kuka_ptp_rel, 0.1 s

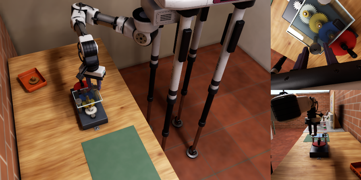R joints 41 95 -79 135 101 -94 36, 541 154 984, 1 1 -100, 85 -52 0, 38. Torso joints 656. Base. Camera 592 1016 1850, -20 -66 -73, -96 28 1

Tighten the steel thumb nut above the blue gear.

PTP_REL {A1 -0.22, A2 -0.99, A3 0.46, A4 0.01, A5 -0.41, A6 -1.05, A7 -12.60}
